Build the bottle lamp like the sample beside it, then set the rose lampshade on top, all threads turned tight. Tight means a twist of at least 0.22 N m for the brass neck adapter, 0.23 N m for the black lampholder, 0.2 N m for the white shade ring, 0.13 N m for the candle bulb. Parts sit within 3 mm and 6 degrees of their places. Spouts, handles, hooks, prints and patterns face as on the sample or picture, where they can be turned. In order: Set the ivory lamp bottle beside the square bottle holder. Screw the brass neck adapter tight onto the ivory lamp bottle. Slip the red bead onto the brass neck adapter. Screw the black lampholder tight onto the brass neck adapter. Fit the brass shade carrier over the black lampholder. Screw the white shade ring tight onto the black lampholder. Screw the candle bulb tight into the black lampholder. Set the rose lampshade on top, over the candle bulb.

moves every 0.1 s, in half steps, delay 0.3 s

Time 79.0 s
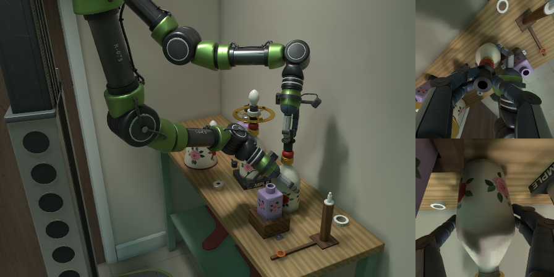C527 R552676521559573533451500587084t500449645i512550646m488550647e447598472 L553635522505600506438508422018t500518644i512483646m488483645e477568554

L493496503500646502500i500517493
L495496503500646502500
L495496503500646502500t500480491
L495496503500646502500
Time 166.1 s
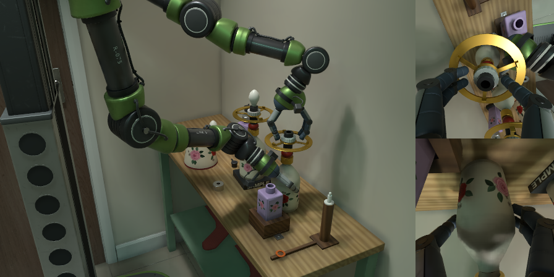C527 R552676522559574533452500588084t500450645i512551646m488551647e448599471 L553634522505600502405506468055t500537646i512465646m488464646e487555548

L494498499498354502500
L496498499498354502500
L496498499498354500500
L496498499498356500500
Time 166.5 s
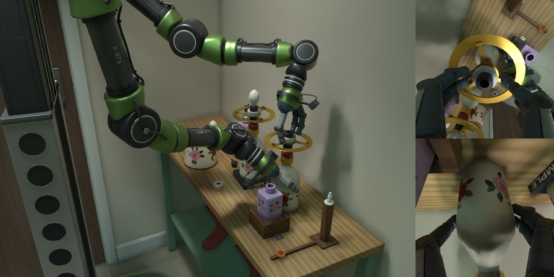C527 R552676522559574533452500588084t500450645i512551646m488551647e448599471 L553634523503600505448506415055t500537646i512465646m488464646e477570554

L496496499498356500500
L498496500498356498500
L500498500498354498500
L500498498498362498500
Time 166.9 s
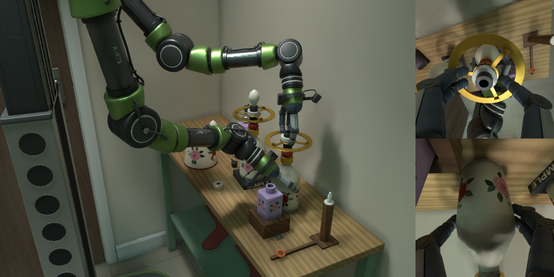C527 R552676522559574533452500588084t500450645i512551646m488551647e448599471 L553634523498600506524506403055t500537646i512465646m488464646e466580556

L501498496498398498500
hold
L498498498
hold
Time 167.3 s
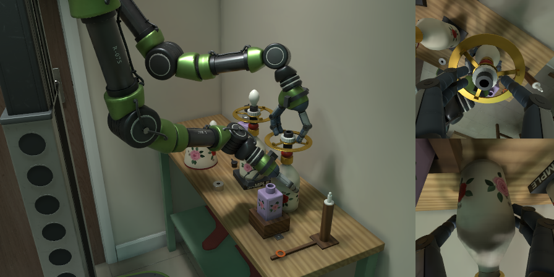C527 R552676522559574533452500588084t500450645i512551646m488551647e448599471 L553634523495600503583506444055t500537646i512465646m488464646e459584555

hold
hold
L496500501t500496500i500504500m500504501
L496502501t500489500i500511500m500511501
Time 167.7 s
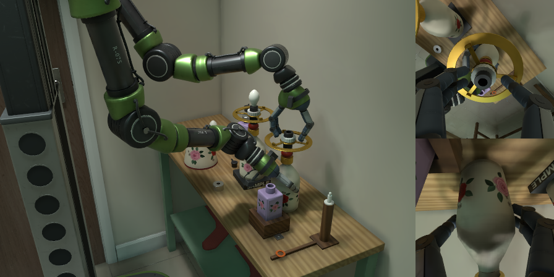C527 R552676522559574533452500588084t500450645i512551646m488551647e448599471 L553634522495600502588505453055t500537646i512465646m488464646e458585555

Lt500493499i500505500m500505500
Lt500498500m500502500
Lt500498500i500501500m500502500
L498498502500508500500t500487497i500510498m500510498
L496498501500542500500t500477492i500518495m500518495
L496498499500582500500t500474490i500520494m500520494
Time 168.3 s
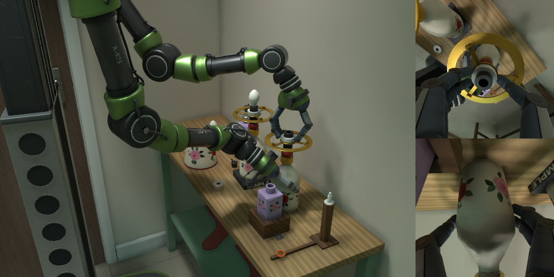C527 R552676522559574533452500588084t500450645i512551646m488551647e448599471 L553634523495600502588505453041t500529646i512471647m488471647e458585555

L496498499500616500500t500477491i500517495m500517495
L496498499500632498500t500479492
L496498501498640500500t500480494m500515496
L496498501498642500500t500481494i500516496
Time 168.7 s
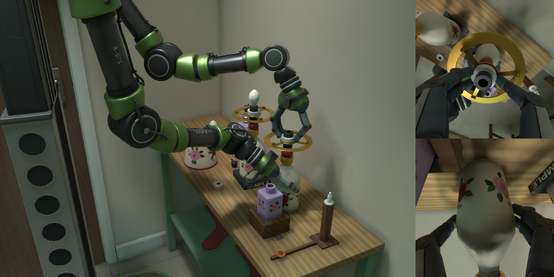C527 R552676522560573533452500588084t500450645i512551646m488551647e448599471 L553635522496600505561507421035t500526644i512474646m488474646e460584556

L496498499498644500500t500482494m500514496
L496498501498644502500i500515496
L496498501498642502500
L495498503498642502500t500482495m500513497
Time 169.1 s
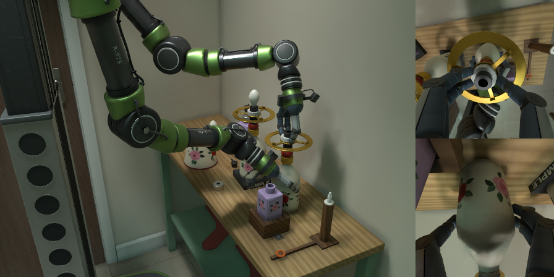C527 R552676522560574532452500588084t500449645i512551646m488551647e448599471 L553635522500600507499507400035t500526644i512474646m488474646e468578556

L496498501498642502500t500483495
L496498501499642504500
R500500502 L496498501499642504500
L496498501500644502500
